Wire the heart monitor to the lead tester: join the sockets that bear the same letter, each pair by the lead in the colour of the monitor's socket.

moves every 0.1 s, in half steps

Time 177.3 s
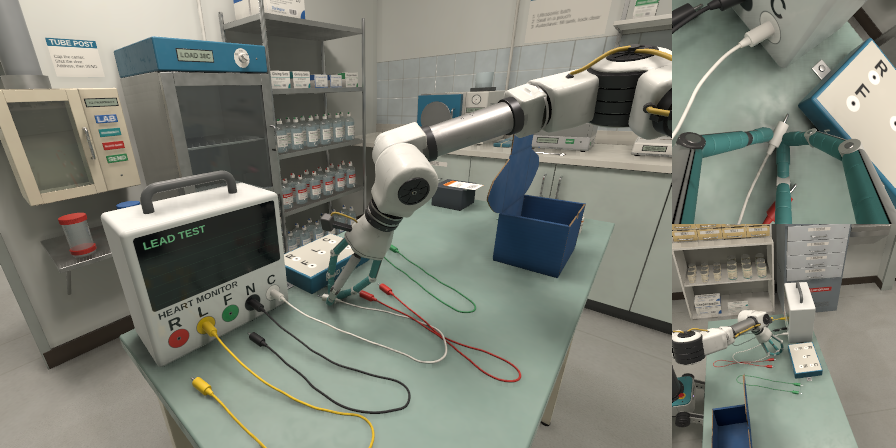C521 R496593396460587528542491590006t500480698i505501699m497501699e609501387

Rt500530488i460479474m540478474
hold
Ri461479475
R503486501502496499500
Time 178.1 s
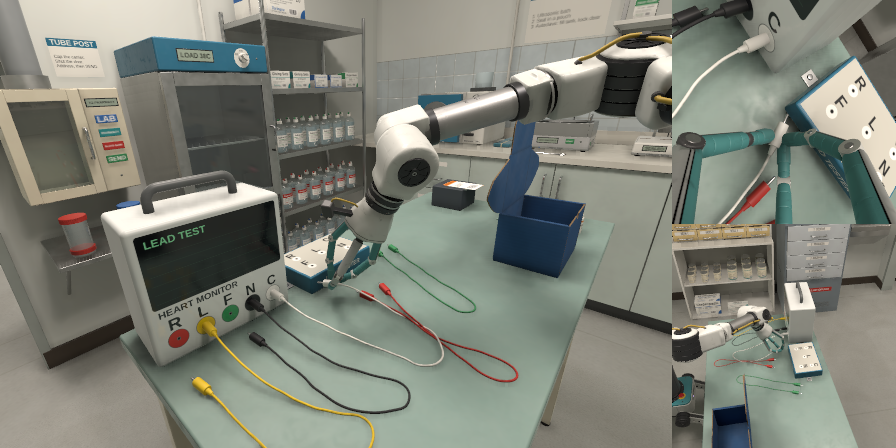C521 R496584400460586531530480593004t500481697i504501699m497501699e611497386

R496404538558430468500
R495404544568418461500
R497406544573412458500e507452481
R498412549575412457500e510456482
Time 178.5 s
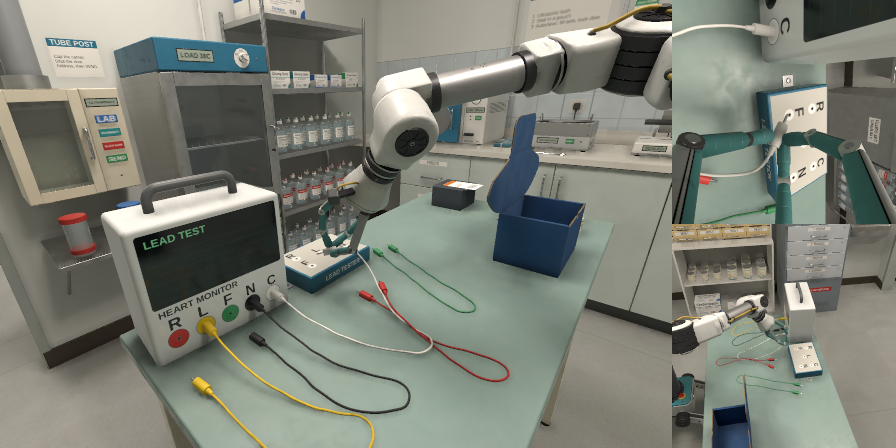C521 R496569408460580544482446582004t500481697i504501699m497501699e611489383

R498422553575412454500
R496438562575416450500e510492496
R497458570575420443500e501504502
R496480579576426437500e488502500
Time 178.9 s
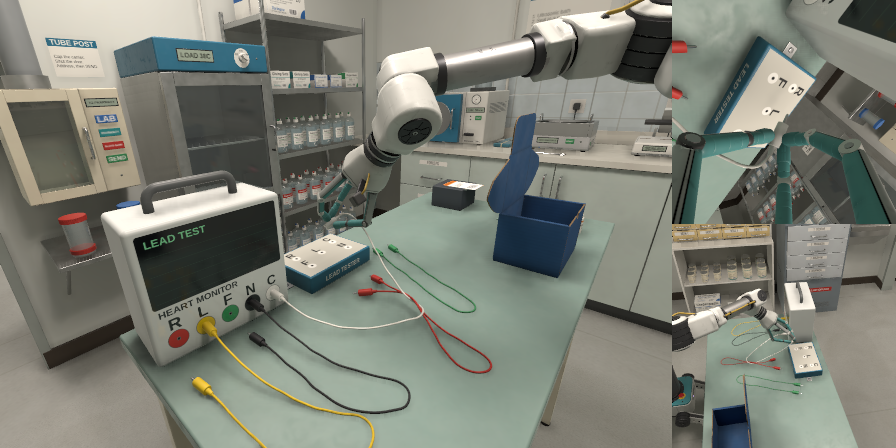C521 R495559419458571556436433537004t500481697i504501699m497501699e612485382

R494496584577428434500e479494497
R494502584577430432500e475490494
R495506586577430432500e478492495
R497514580572436435500e479496497
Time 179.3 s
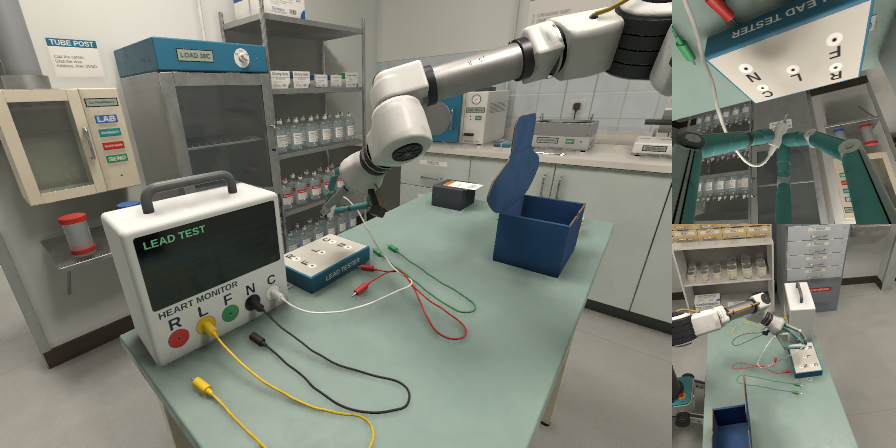C521 R494559434458560568411459481004t500481697i504501699m497501699e609483381

R496524569563444446500e480500498
R498540549549458457500e475508502
R500560526535470469500t500519494e475524509
R500572512524482478500e469530510
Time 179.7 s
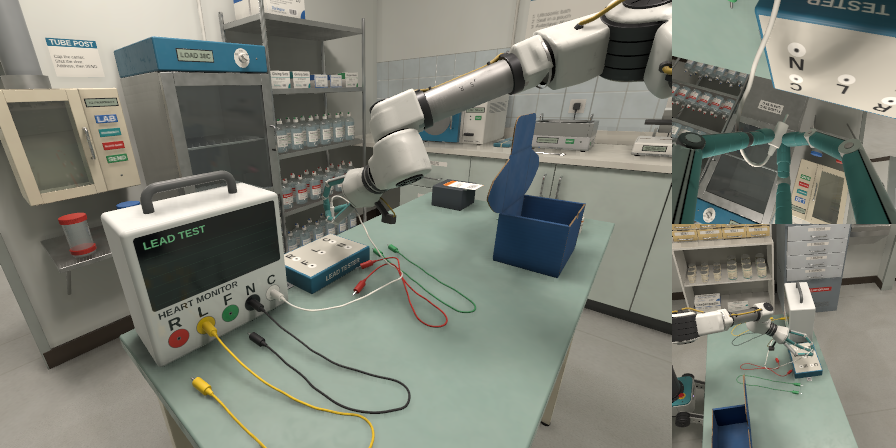C521 R494565443454552573413489453004t500481697i504501699m497501699e606484381

R501572502516490485500
R499554498511494491500
R501532497
hold
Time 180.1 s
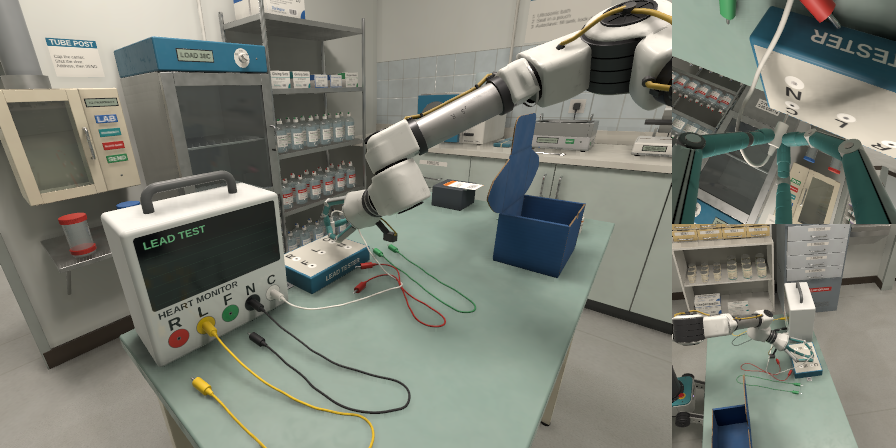C521 R493574443454550574414497449004t500481697i504501699m497501699e602488382

hold
hold
R501502497499500503500
R499506498
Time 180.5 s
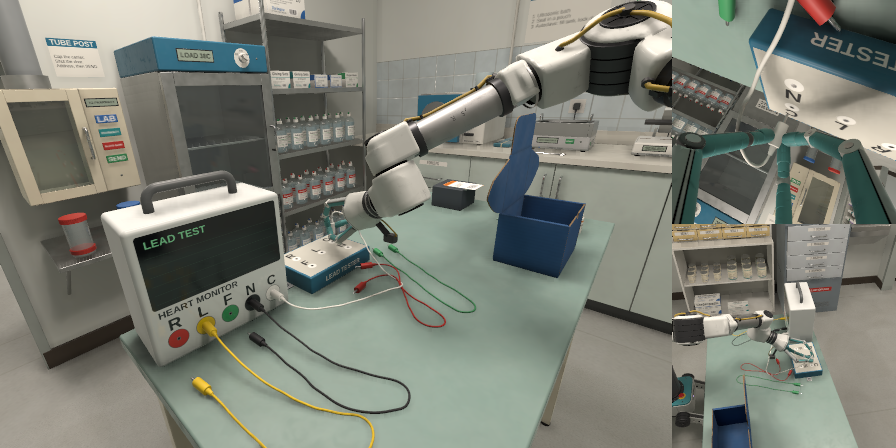C521 R493575443454550574414496449004t500481697i504501699m497501699e601488382

R501512497
R499516498498500501500
R501518497
R501520497
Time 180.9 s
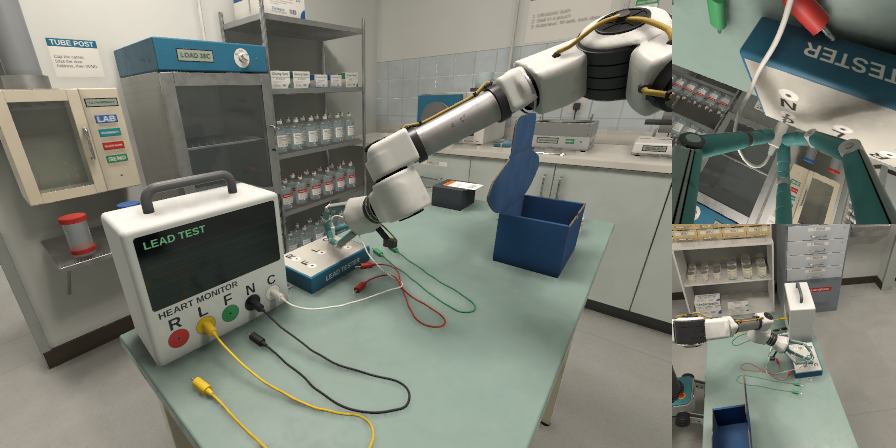C521 R493578443454550573414495449004t500481697i504501699m497501699e601490383

hold
hold
Rt500522492i468483481m532482481
R501504497t500525491i464481479m536480478
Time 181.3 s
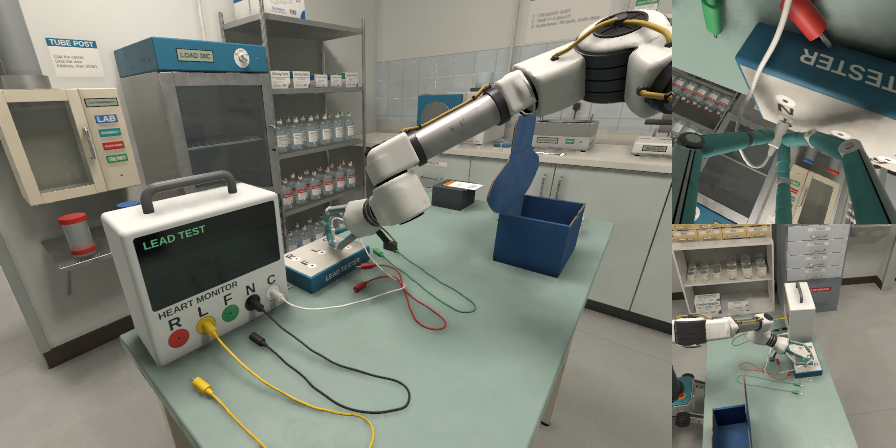C521 R493579443454550573414495449004t500482697i504501699m497501699e601491383

Rt500528489i461479475m539478474
hold
R501506497
R501516497m539478475
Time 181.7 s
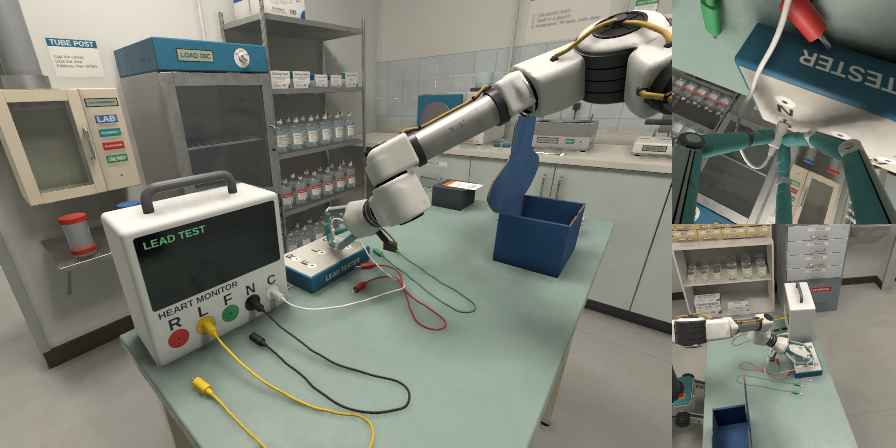C521 R493579443454550573414495449004t500482697i504501699m497501699e601491383

R501524497
R501526497
R501526497
R501520497
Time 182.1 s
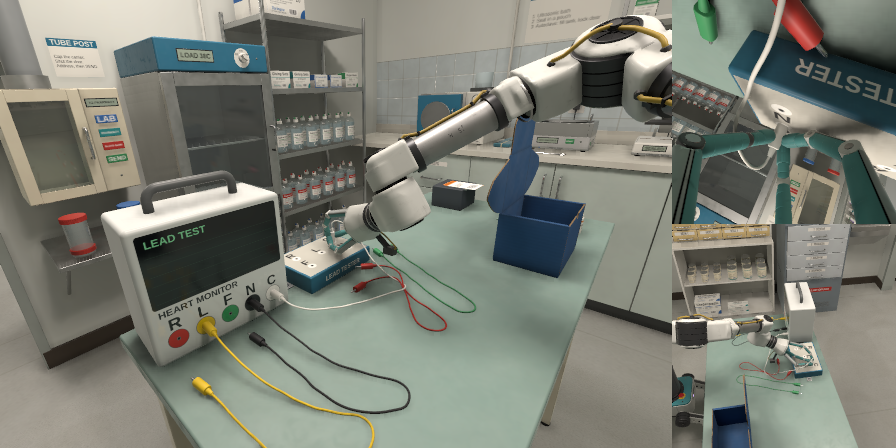C521 R493581443454549574414495449003t500482697i503501698m496501699e600492383

R502510496
R501500497
R501494497
R501494497
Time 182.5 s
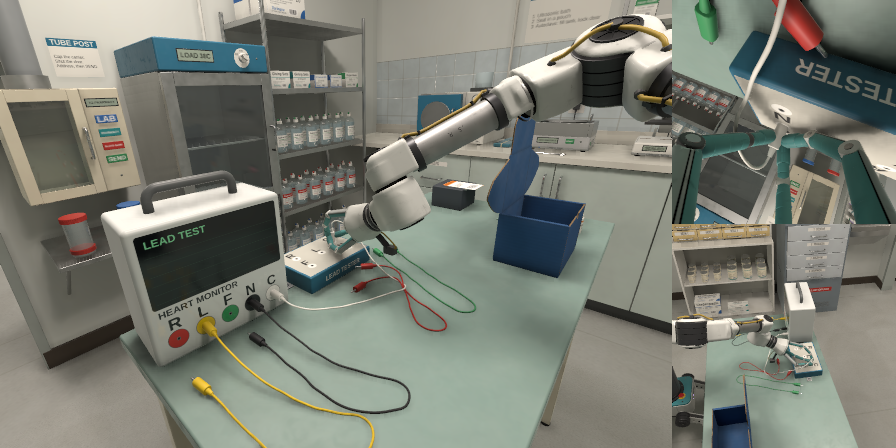C521 R493581443454550573414495449003t500483696i503501698m496502700e600492383

hold
hold
Rt500497499i494497497m509495495
R501496497t500488500i503502501m498502500
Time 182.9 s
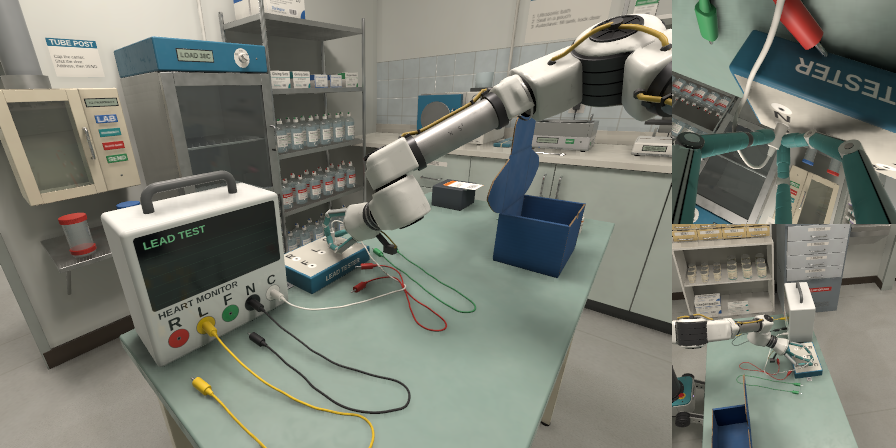C521 R493581443454550573414495449006t500480696i504501699m496502700e600492383

hold
Rt500486501m499501500
Rt500491502
Rt500496502
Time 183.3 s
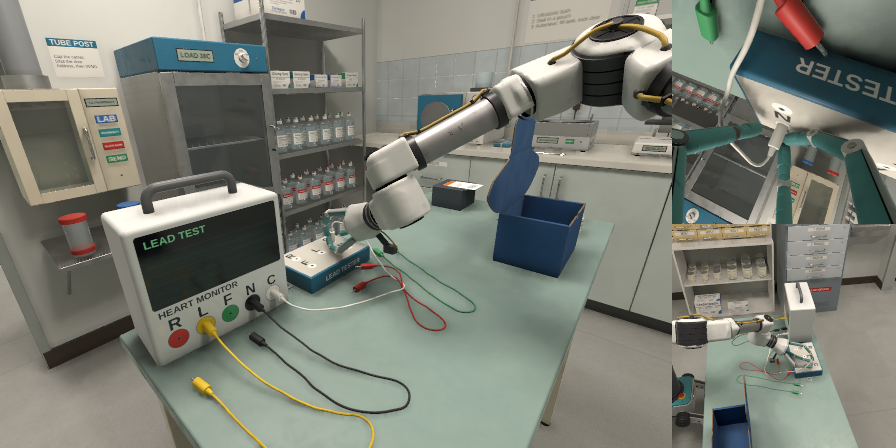C521 R493581443454550573414495449019t500465698i506503700m494504700e600492383

Rm501499499
Rt500502500
Rt500501500m502498499
hold
Rm502498500
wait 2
R505474485
R508452471498504504500m501498499
R506434446485516517500m500498499
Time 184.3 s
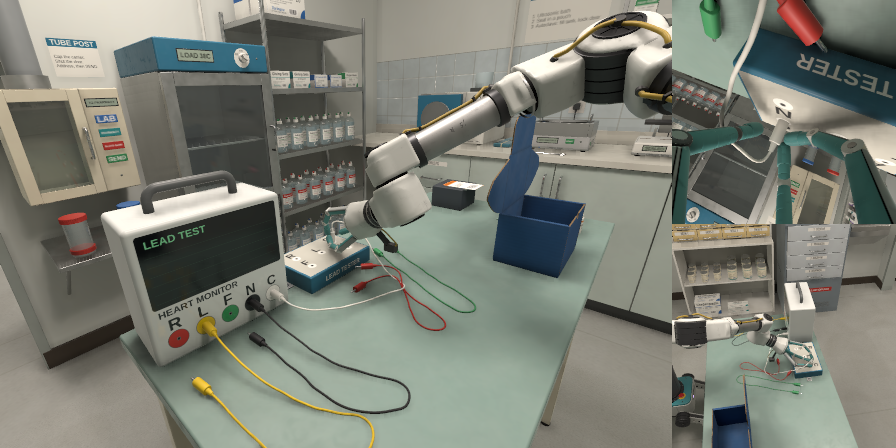C521 R494578442454550573414495449018t500467698i506503700m495502700e602490383

R501434423467530533500t500499500m500500499
R493442403450548551500t500498501m500501500
R487448390437560564500
R485454379429568571500
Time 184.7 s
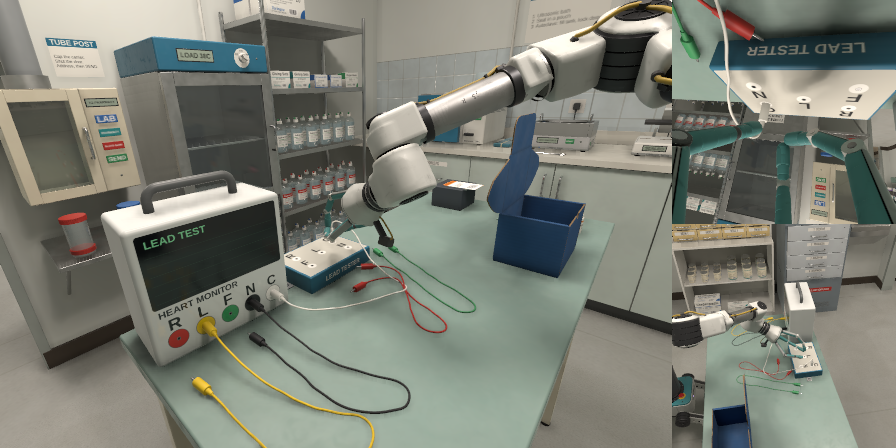C521 R494569428457556571410465473019t500465699i506503700m494502699e605487382

R483460376426572573500m500501500e497506502
R480472375427576572500
R477486375430580568500
R474506374432586565500
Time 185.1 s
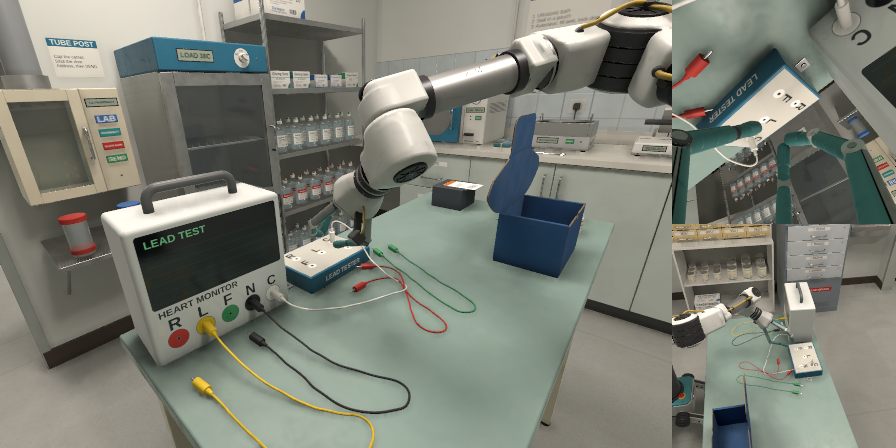C521 R491565408460567563432432529020t500465699i506503700m494503699e602488382

R474522377433590562500
R471530376432592560500
R471534376432592560500
R469538377433594559500e438536496
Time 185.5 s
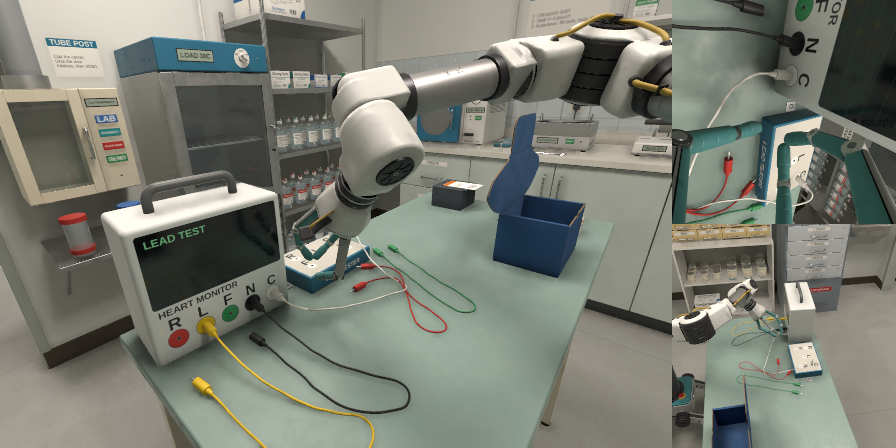C521 R487570388465576554483438576020t500465699i506503700m494503699e592493382

R468542378434594556500
R458550382438594551500
R451558389441590545500
R449556409453576535500
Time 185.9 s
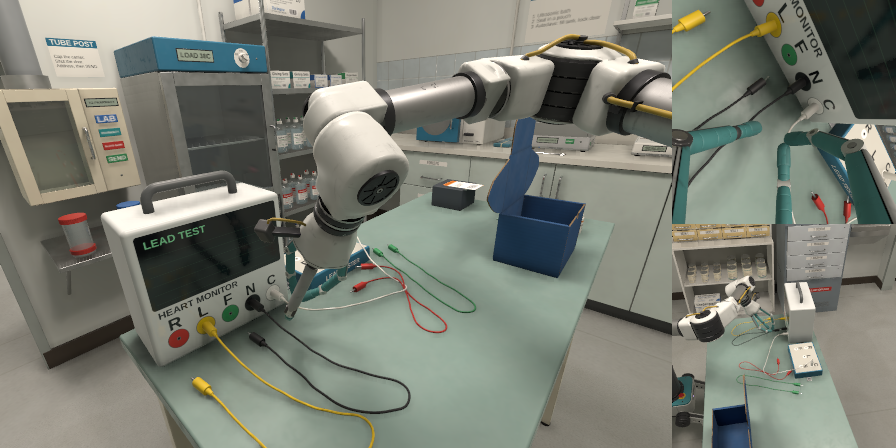C521 R481578369467584544541471587020t500465699i506503700m494503699e580499380

R459544431466558524500
R476526458479534516500
R489512479
hold
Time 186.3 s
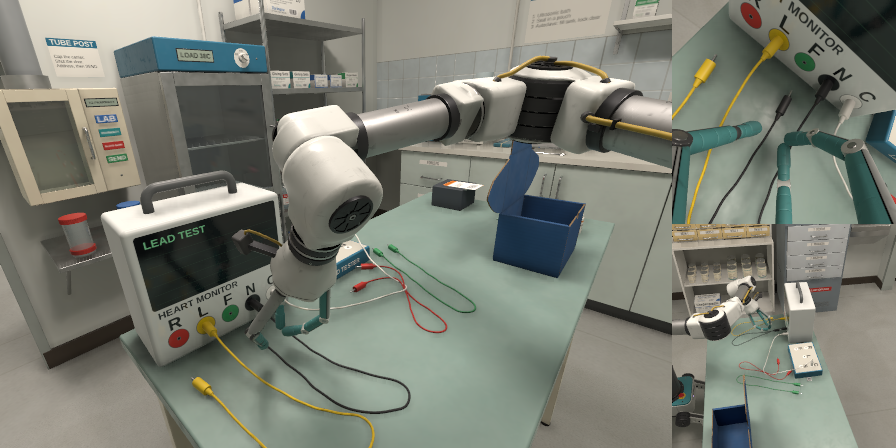C521 R476585360468587538564490576020t500465699i506503700m494503699e573505379

hold
R501498497500500500500
hold
R492502505t500505500i496498500m504498500
R476512518
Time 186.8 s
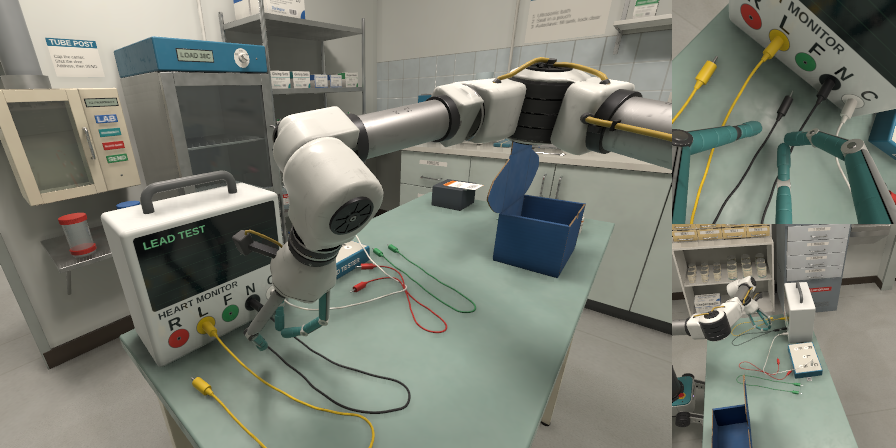C521 R475585360468587538565491576018t500466699i506503700m494503700e573505379

R461522532t500505500
R453530537t500505500
R459532533502500499500
R472534523t500504500
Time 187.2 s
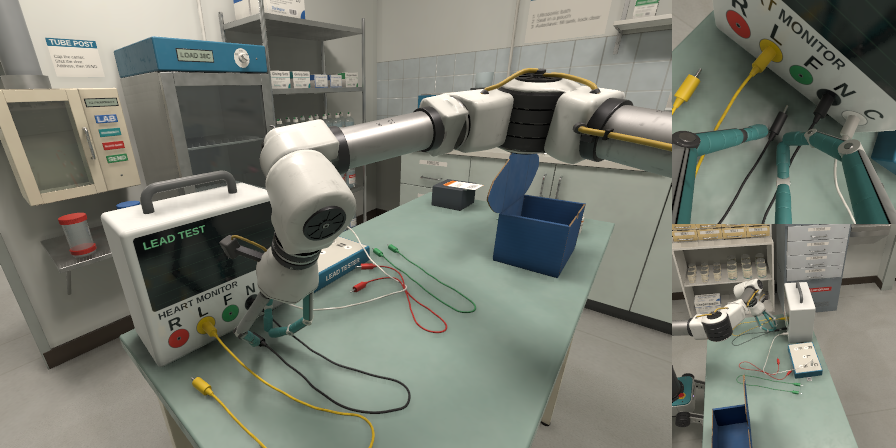C521 R469589365468587538565490576012t500473699i505502700m495502700e570509378

R483530511t500504500i495498499m504499499
R493518504t500504500i493497499m506497499
Rt500504500
Rt500499500m506498499
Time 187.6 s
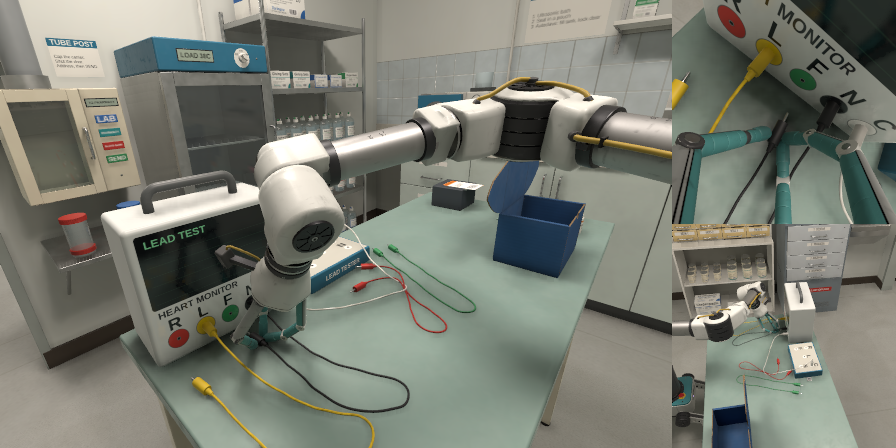C521 R467593367468587538565490576009t500477699i505501701m496501701e568511377

Rt500512497i481491491m517492492
Rt500524492i466482481m531483482
Rt500533487i456477471m542477472
hold
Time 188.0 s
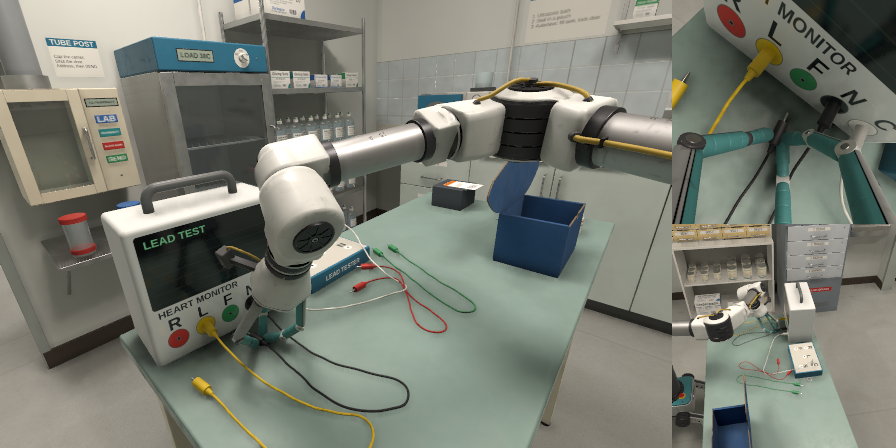C521 R467593367468587538564490576005t500480698i504500701m497500700e568511377

Rm541478473
hold
hold
R519492481
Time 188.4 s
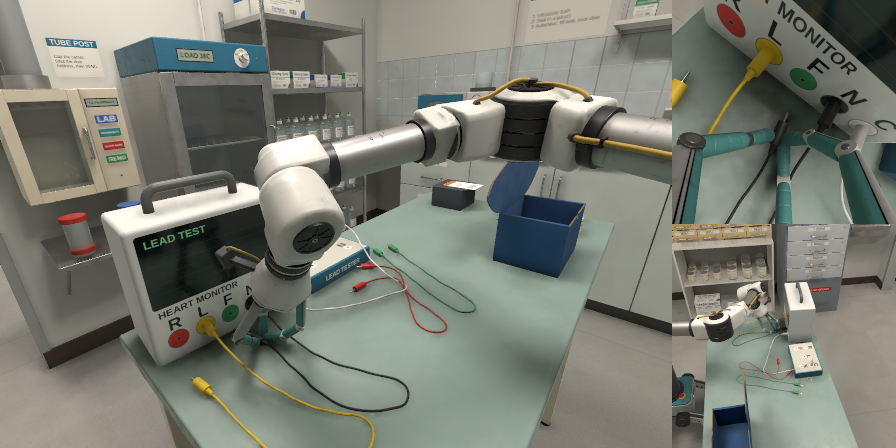C521 R467593367468587538565490576004t500481697i504500701m498501700e568511377

R533478467
R543450470505492497500e526464507
R541422490510482494500t500522493i464481479m533482481e535448506
R536402520523462481500t500520494i467483481m530483483
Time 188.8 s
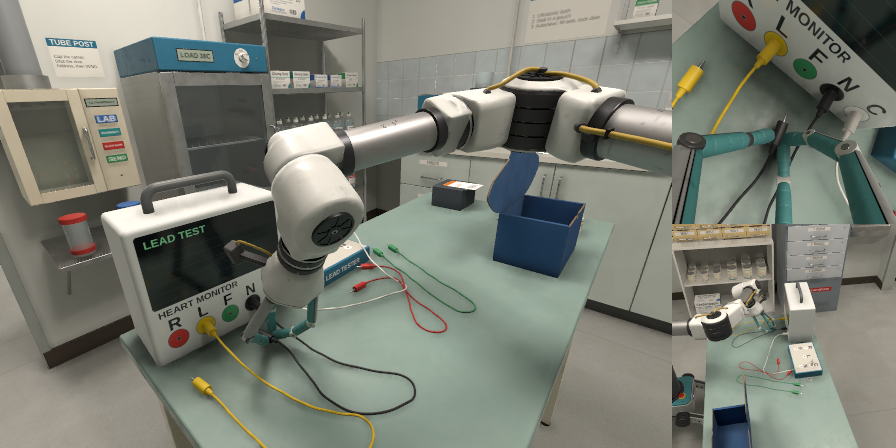C521 R472588364468586539562488578004t500481697i504501701m497501700e572506378

R533394545536444470500
R534390561550424459500
R533390571558412454500
R537388576562404449500
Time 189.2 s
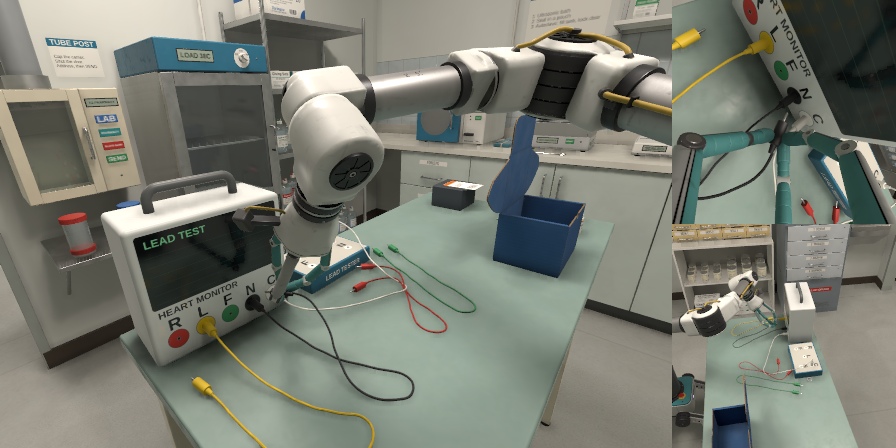C521 R477571373468582547526460588004t500481698i504500701m497501700e579495378

R538392578564402448500
R540404586564404445500
R546426594566408439500e584460506
R550456608568412435500e584474508
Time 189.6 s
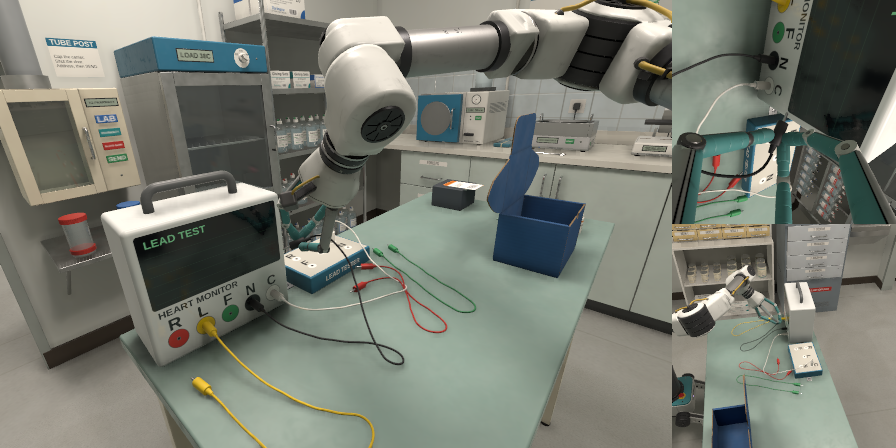C521 R483554388463574557467433566004t500481698i504500701m497501700e592486379

R555482619569416430500e580488511
R559506631571418429500e581504515
R561520637571420426500e581510515
R563528640571422426500e582514514
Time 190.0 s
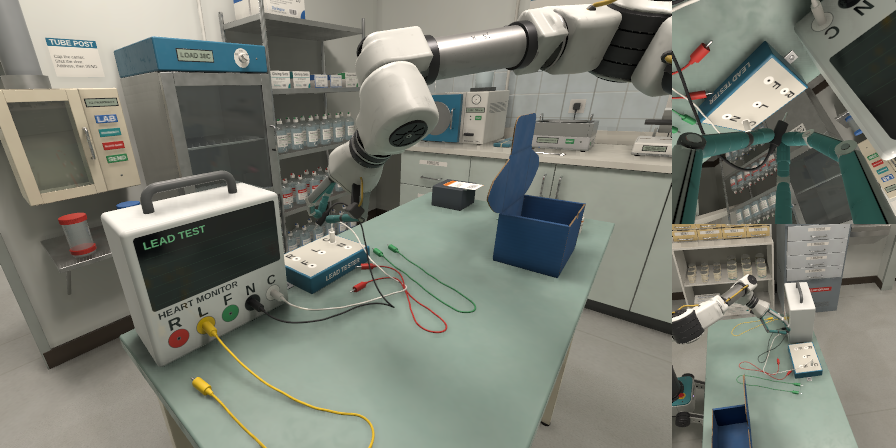C521 R492553409461564566422439513004t500481698i504500701m497501700e605485381

R564532637571424426500e579518512
R556540618563434436500e567518509
R545550592554446447500
R528564556539462461500
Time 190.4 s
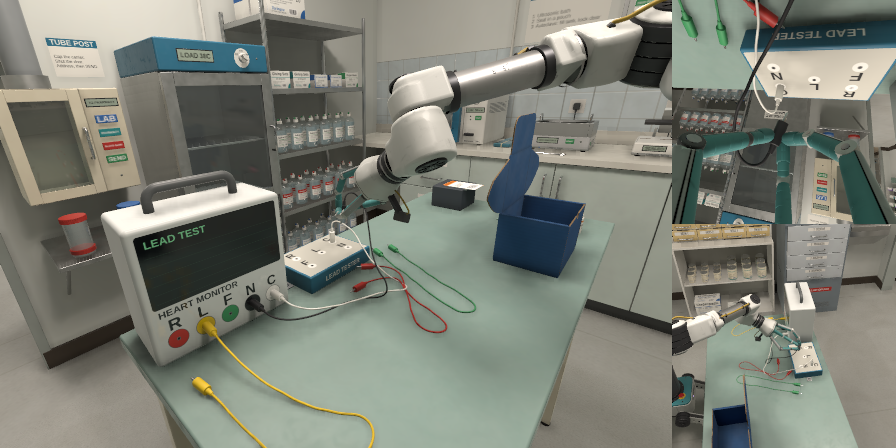C521 R501559430457554572410476464004t500481698i504500701m497501700e616487382

R515576528528474473500
R506580510517484482500
R503570501511490488500
R501546497
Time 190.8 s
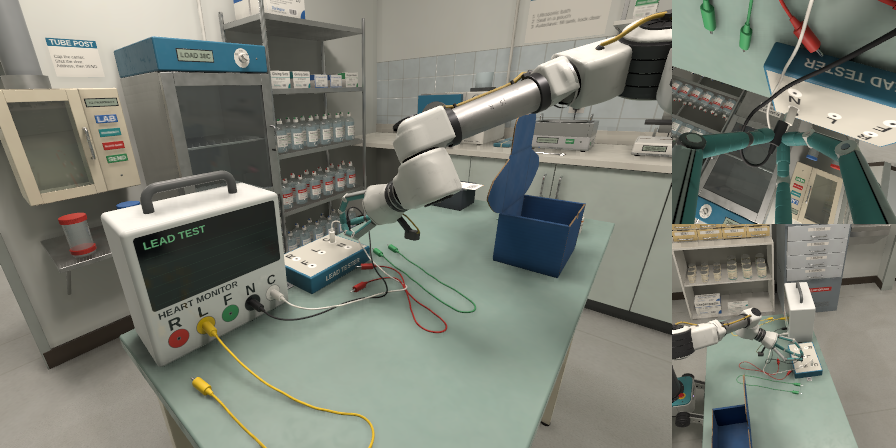C521 R503571434454551573413493451004t500481698i504500701m497501700e615491384

hold
R501506497502500499500
hold
hold
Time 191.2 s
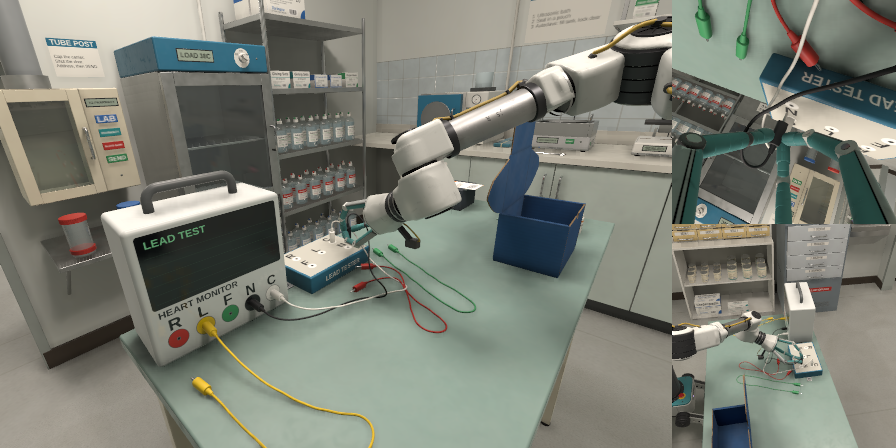C521 R503574434455550573414495450004t500481698i504500701m497501700e614492385

hold
R499502498498498501500
R499506498498498504500
R499514498
R501516497
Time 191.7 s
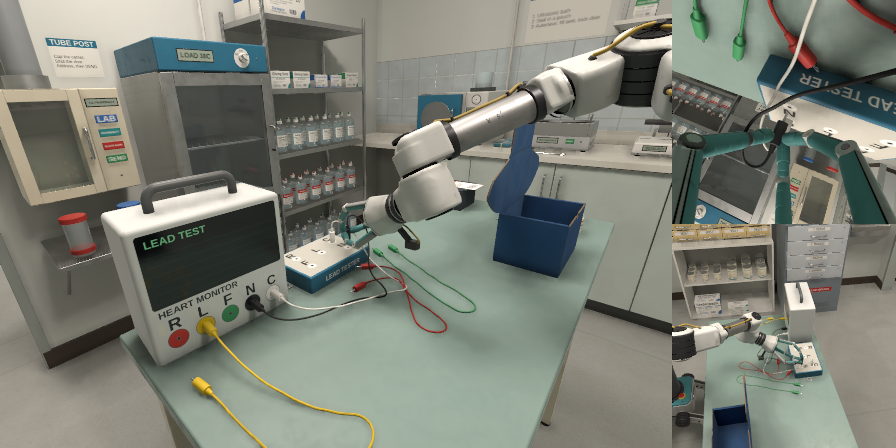C521 R503575434453551573414493449004t500481698i504500701m497501700e615493385

R501520497
R501518497
R501514497
hold
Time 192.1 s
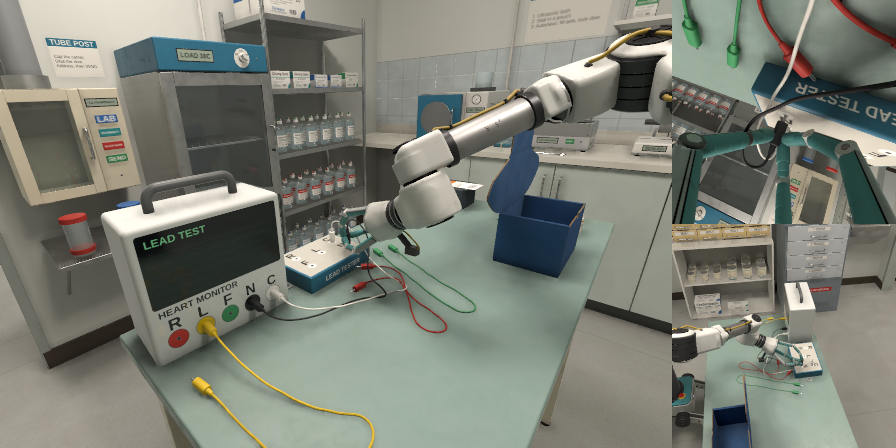C521 R503578434453550573414493449004t500481698i504500701m497501700e614495385

Rt500524491i464481478m534481479
Rt500527490i460479475m538479476
Rt500530488i457477471m541477473
hold
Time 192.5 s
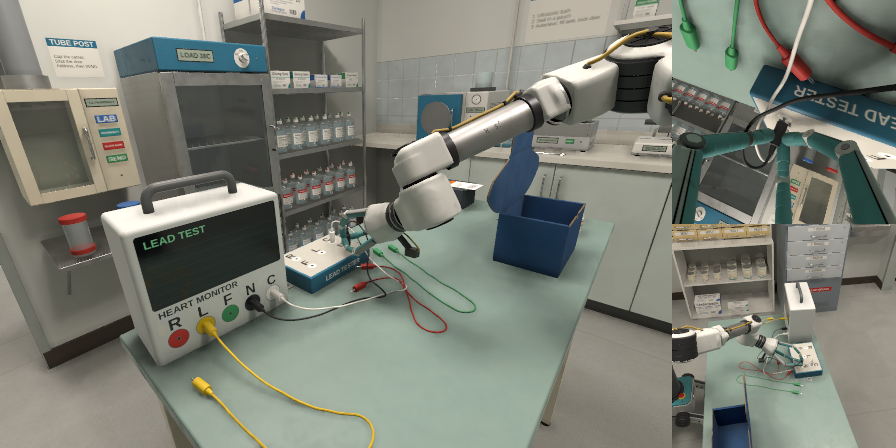C521 R503579434453550573414493449004t500482697i504500701m497501700e614495386

R501506497
R501516497
R502522496
R502526496
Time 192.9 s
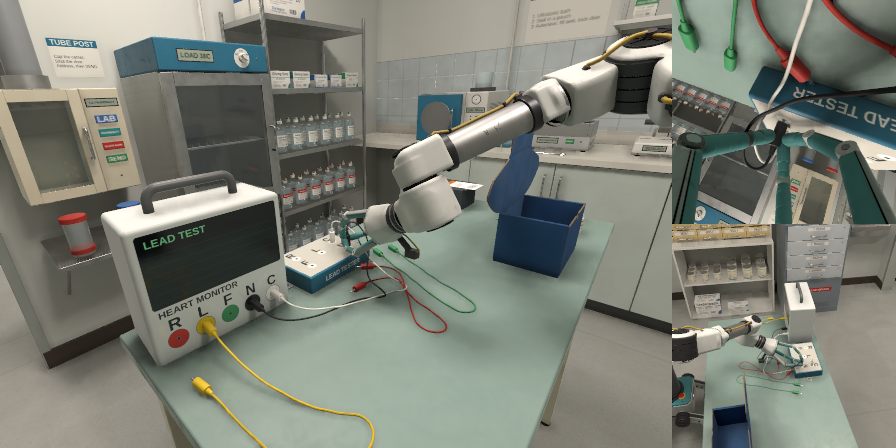C521 R503579434453550573414493449003t500482697i503501701m497501700e613496386

R502526496
R501524497i458476472
R499512498
R500498496
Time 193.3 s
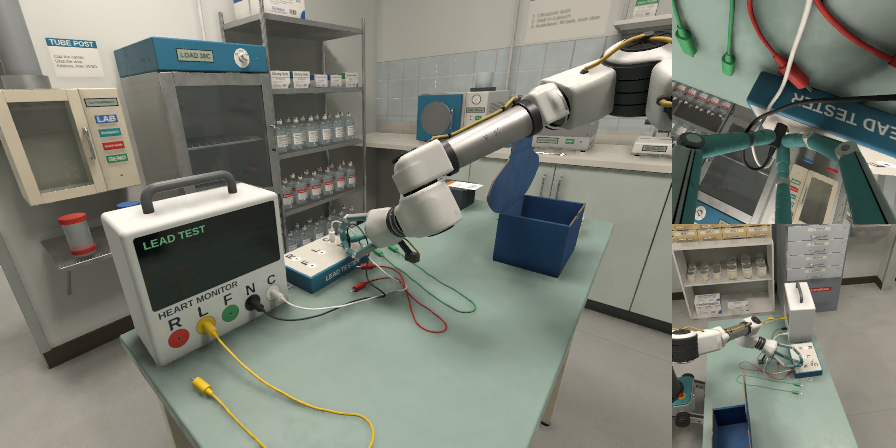C521 R503581434453549573414493449003t500483697i502501700m496501700e613497386

R499494498
R501494497
hold
R500496496
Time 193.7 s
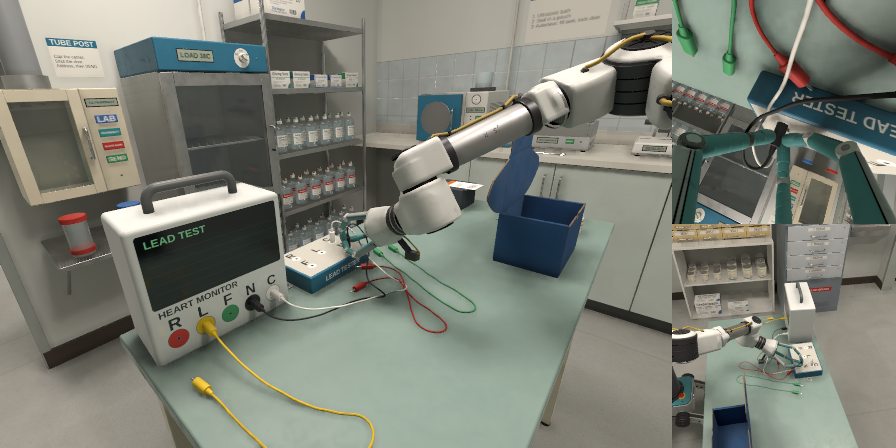C521 R503581434453550573414493449003t500483697i503501700m496501700e613496386

Rt500521493i466481479m534481480
Rt500519495i468482482m531483483
Rm531483482
Rt500519494
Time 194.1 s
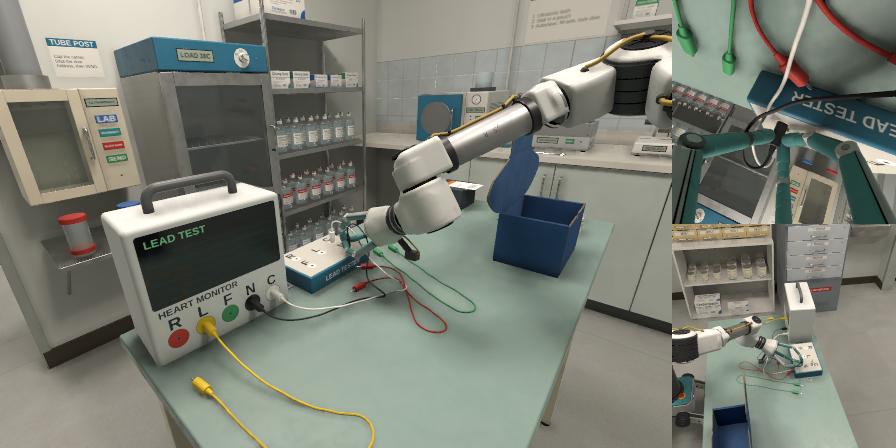C521 R503580434453551572414493449004t500482698i503501701m496501700e613496386

hold
hold
R498496497
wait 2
Rt500488500i502503499m498502499
hold
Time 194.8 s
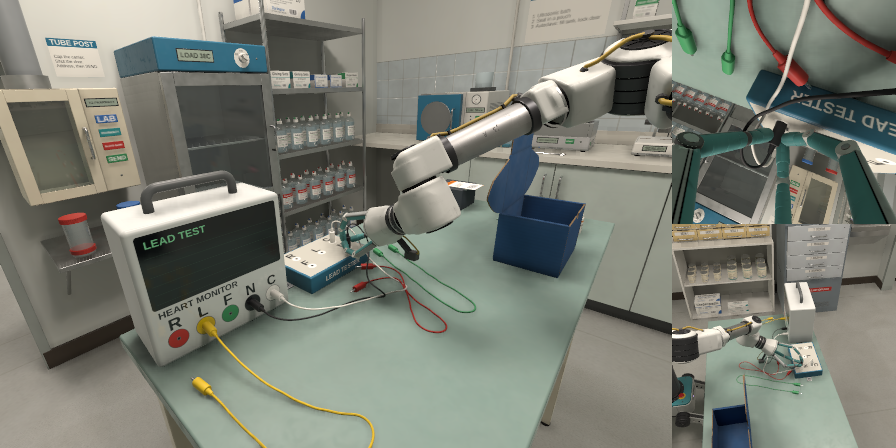C521 R502580434453551572414493449009t500477697i505501700m495501700e613496386

R501496497t500488500
Rt500489500
Rt500494501
Rt500497502
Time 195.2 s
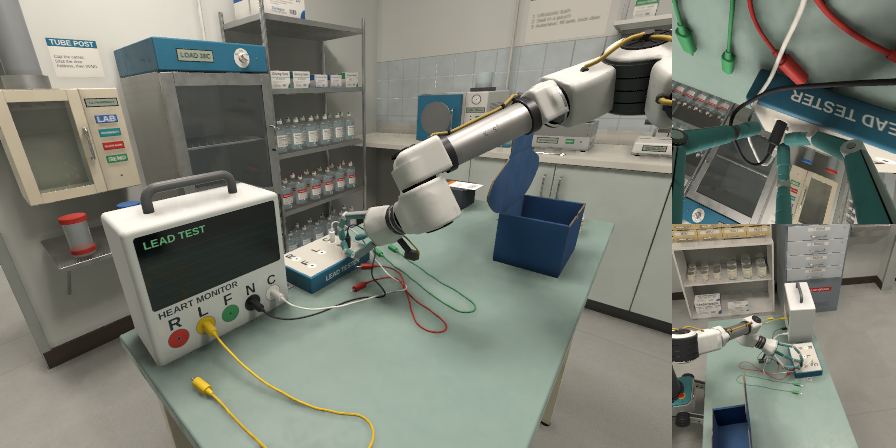C521 R503580434453551572414493449020t500464698i506503700m494503699e613496386

hold
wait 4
R506474487
R511452476497504502500
R518434469480516517500
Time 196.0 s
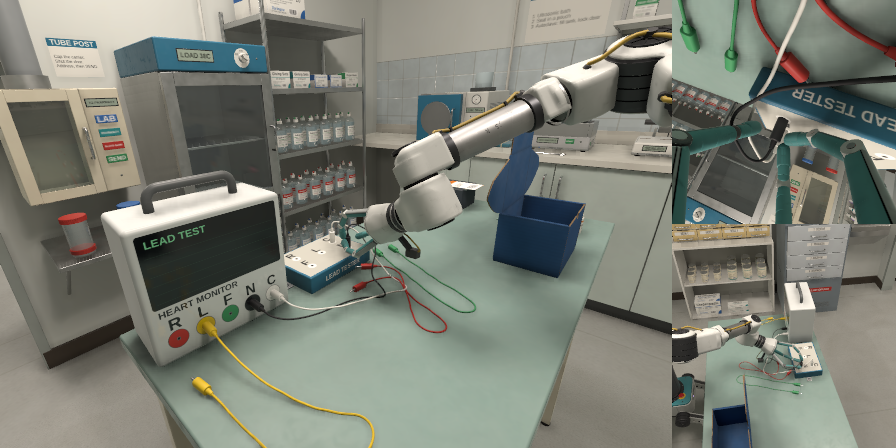C521 R503578433453551572414492450020t500464699i506503700m494503699e615495385

R523432469461530532500
R529438475440546550500
R532444480427556563500
R538454481418564569500e580528499
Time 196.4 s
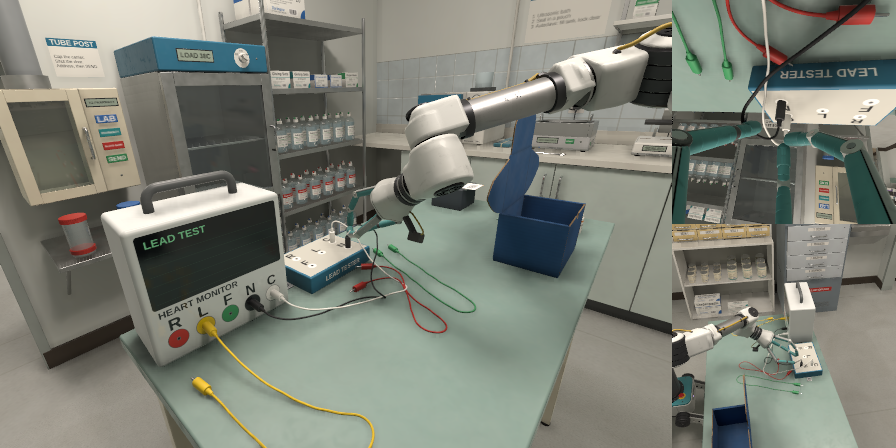C521 R508568428455559567411462475020t500464699i506503700m494503699e624494385

R539466480416570570500e573532499
R540484477416574565500e558532498
R541502471416580558500
R542520469416582554500
